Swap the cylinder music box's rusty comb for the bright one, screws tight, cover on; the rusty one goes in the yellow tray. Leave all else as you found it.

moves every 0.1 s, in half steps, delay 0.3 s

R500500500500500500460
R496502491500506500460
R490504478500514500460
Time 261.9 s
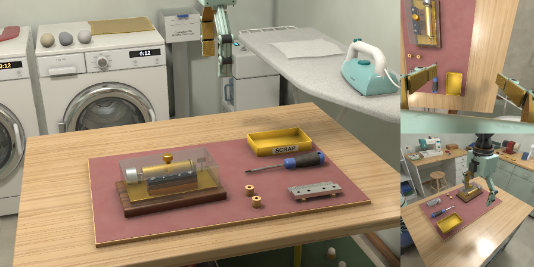C525 R507602585500600500480500598176e576461507

R478508453500528500500
R469514429500546500460
R460518411500558500460
R458520400500562500460
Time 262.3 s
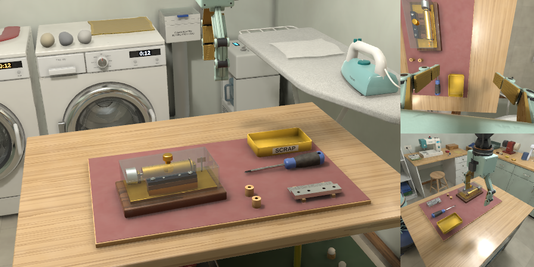C525 R504604578500600500496500600143e575460505

R456520398500562500460
R456520400498564500460
R456518400498564502460
R456520400498564502464
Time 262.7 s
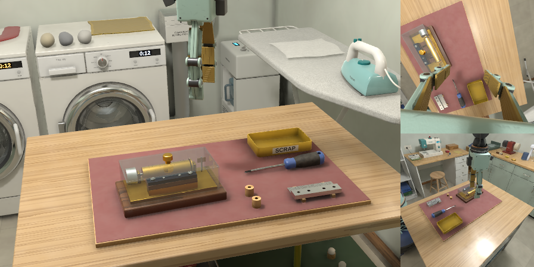C525 R495608559500600501536499593097e569457494

R456518400498564502500
R455520402496564501500
R459520407496560501500
R463522414498554502500
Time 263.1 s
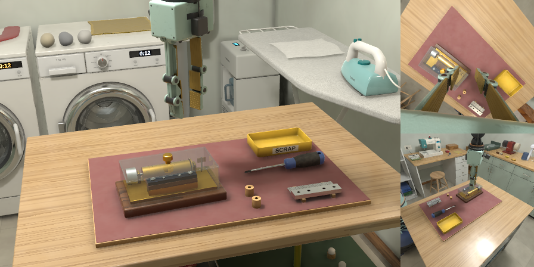C525 R486612538500600502576498565046e563456484

R473524438498540502500
R486526469496522501500
R496522491
R500512500
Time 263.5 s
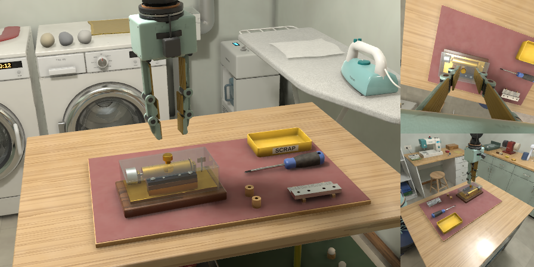C525 R477617519501600502596499529046e557456475

hold
R500500502500500502500
hold
hold
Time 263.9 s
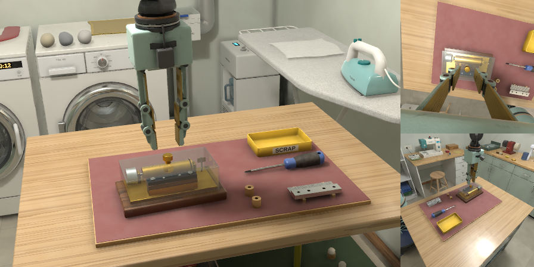C525 R477619519500600500596500528046e555458476

R500500500
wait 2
R500508500
R500518500
R500530500
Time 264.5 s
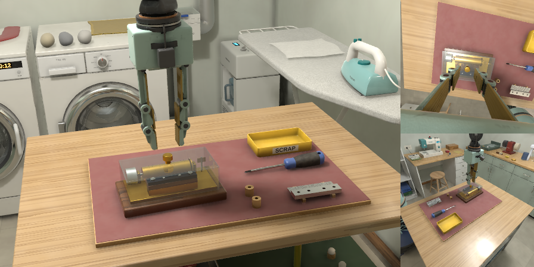C525 R477619519500600500596500528046e556458476

R500538500500498500500
R500536500
R500530500500500500500
R502518498
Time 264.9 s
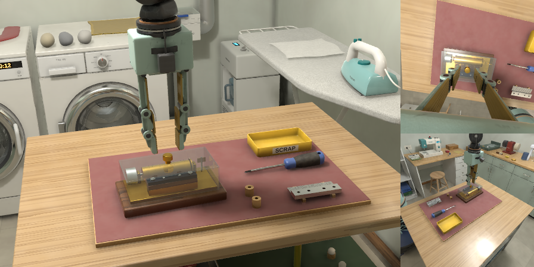C525 R477624519500600500596500528046e553460478

hold
R500500500
R500498500500500500463
hold
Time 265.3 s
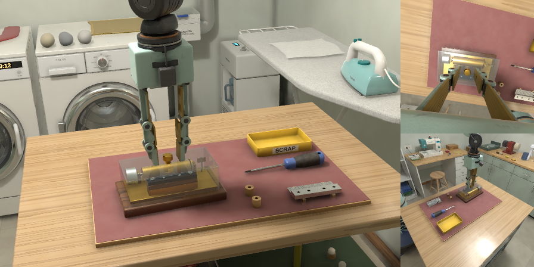C525 R477630519500600500596500528046e551462479

R500500500
hold
hold
hold
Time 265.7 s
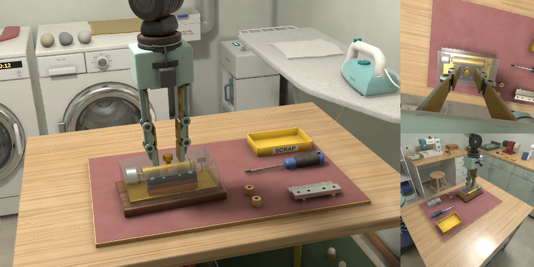C525 R477629519500600500596500528028e551462479

hold
hold
R500484500
R500466500
R500438500
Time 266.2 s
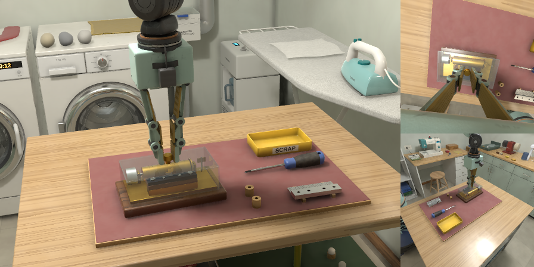C525 R477629519500600500596500528020e551462479

R499420504
R497416518
R491434539
R480472574
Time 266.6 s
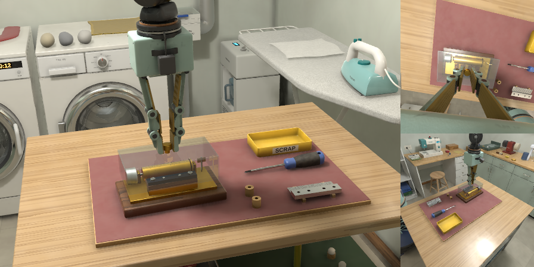C525 R477618519500600500596500528020e556457476

R473508601
R471530611
R475534601
R481538580
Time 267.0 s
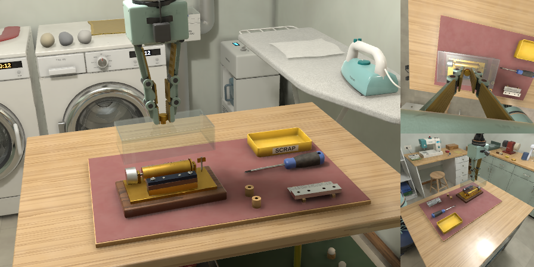C525 R474610533501600499596499528020e556460483

R488548555
R494556529506500503500
R497562514
R499562504
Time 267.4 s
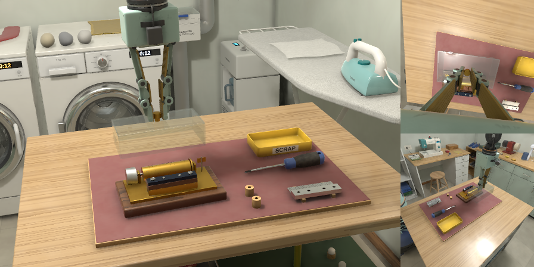C525 R470619550501600498596499528020e550471495

R500556500
R500538498
R500524498500500500525
R500510500
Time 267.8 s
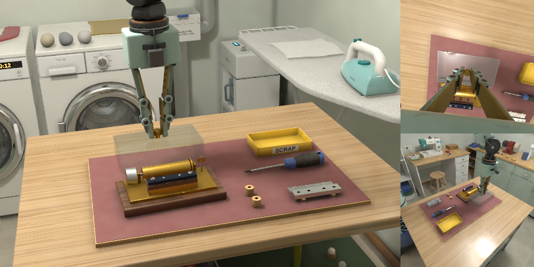C525 R469632552500600500596500528020e547477498

hold
hold
hold
hold
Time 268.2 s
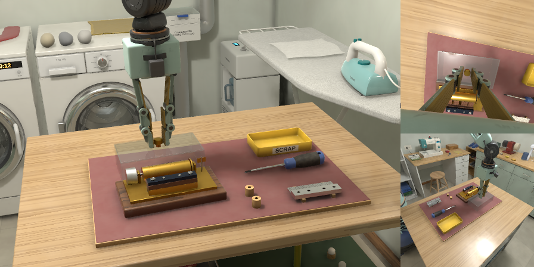C525 R469635552500600500596500528039e545479499

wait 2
R500486500
R502468498500500500508
R514448499494504499500
R533444498484512497500
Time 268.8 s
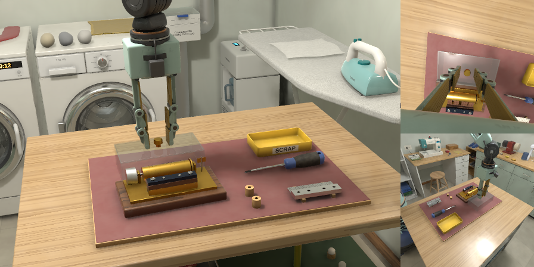C525 R469634552500600500596500528046e546478498

R569470501468524496500
R600500498452534497500
R614518499445540500500
R615518497444542504500
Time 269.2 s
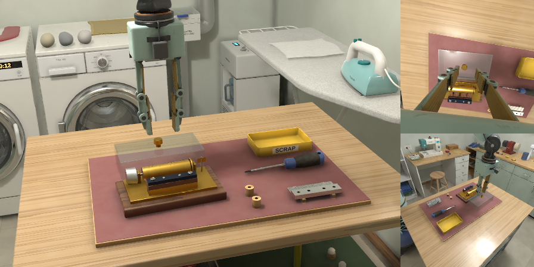C525 R477624552501599490598501519054e552474501

R615516495446544506500
R612518499448544508500
R608514498453546513500
R604514497457546514500
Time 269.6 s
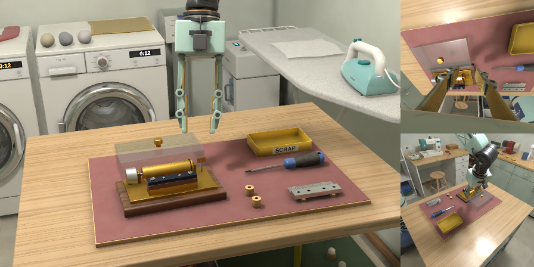C525 R501628551489589456599506487054e568476520

R604514499463548515500
R602516501466548516500
R602514499468550518500
R600516500472550517500
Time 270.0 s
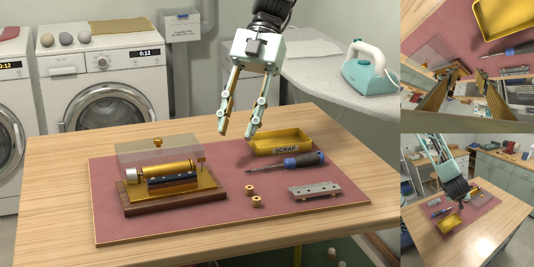C525 R523631550461570440588508452054e589478537

R600516498477552516500
R598514498479552516500
R598516500481554515500
R591518501486550512500
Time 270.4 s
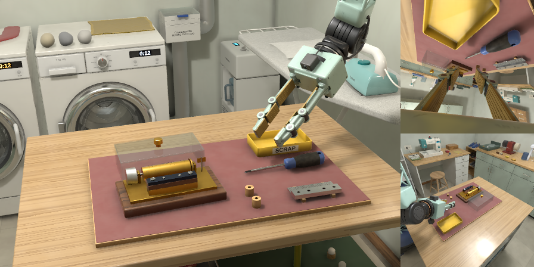C525 R547634550427549453557506418054e615482550

R580522499490544508500
R551528499493528505500
R520532500
R500524500498498498500
